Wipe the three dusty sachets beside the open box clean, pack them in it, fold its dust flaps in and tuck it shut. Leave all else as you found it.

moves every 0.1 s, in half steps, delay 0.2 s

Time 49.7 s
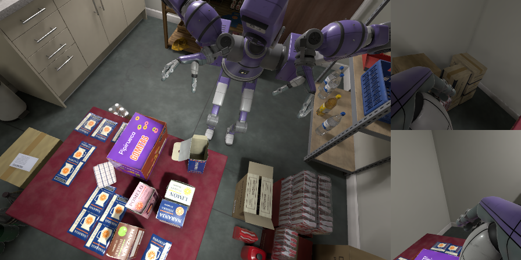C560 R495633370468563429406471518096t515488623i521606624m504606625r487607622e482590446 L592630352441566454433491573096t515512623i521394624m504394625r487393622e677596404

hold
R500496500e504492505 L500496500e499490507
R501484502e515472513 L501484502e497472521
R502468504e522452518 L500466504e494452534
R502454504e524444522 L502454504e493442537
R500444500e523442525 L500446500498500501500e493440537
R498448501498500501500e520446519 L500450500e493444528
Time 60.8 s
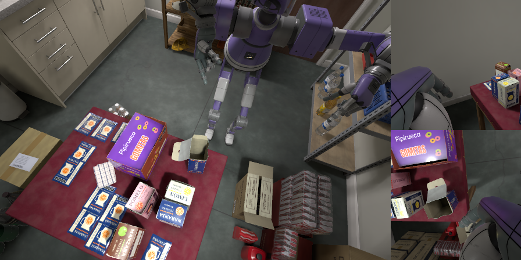C560 R523608364541518411488598514072t515488623i516606624m506544574r490540566e474569467 L620620341452588496535524591072t515512623i515395624m507456574r490460566e702608415

R462360472478530353500e457578516
R419362475482532347500e459586511
R380380478485532348500
R349410482488532350500
R325448486492534349500
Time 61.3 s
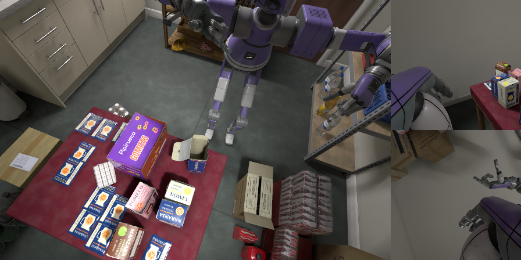C560 R513572356498468405592536486072t515488623i516606624m506544574r490540566e464587472 L620620341452588496535524591072t515512623i515395624m507456574r490460566e702608415

R322494490497532355500e478584491
R322538490502532357500
R338580491507530366500
R361610493511530370500
R396628497515528384500e494564483
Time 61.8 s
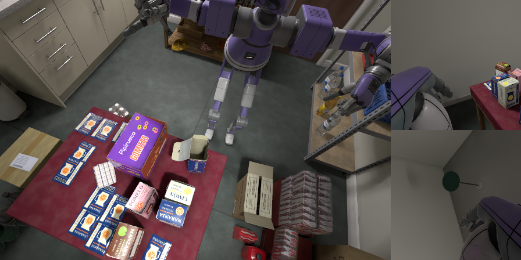C560 R466569353447508416550423461072t515488623i516606624m506544574r490540566e457608470 L620620341452588496535524591072t515512623i515395624m507456574r490460566e702608415

R426642498519526391500e498560477
R456642501521522401500e500558473
R481636502525518413500e502548477
R501626506525516423500e504540476
R515606508525514437500e503532483
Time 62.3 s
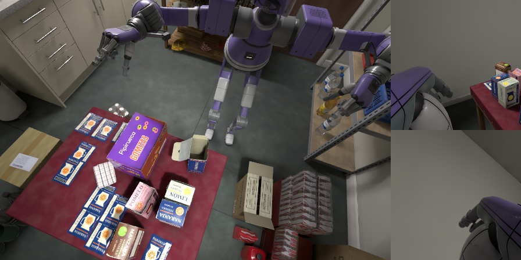C560 R446606353469566432457426448072t515488623i516606624m506544574r490540566e456626465 L620620341452588496535524591072t515512623i515395624m507456574r490460566e702608415

R522588509524510448500e504528480
R524572508521506457500e504524480
R521552507516504468500
R516536506512502479500
R509518505506502490500
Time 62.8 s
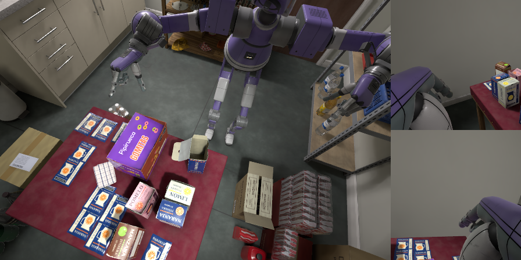C560 R452631356503586449424469443072t515488623i516606624m506544574r490540566e457635460 L620620341452588496535524591072t515512623i515395624m507456574r490460566e702608415

R503508501503502496500
hold
hold
hold
hold
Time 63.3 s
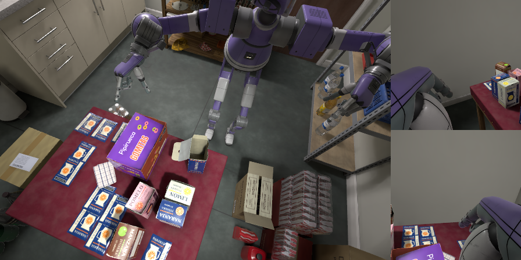C560 R454635356508588452421476443072t515488623i516606624m506544574r490540566e457637458 L620620341452588496535524591072t515512623i515395624m507456574r490460566e702608415

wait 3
B500499500
B500497502
B499493504
R498500501 B499489506
B499485507
B499482509
B499480510
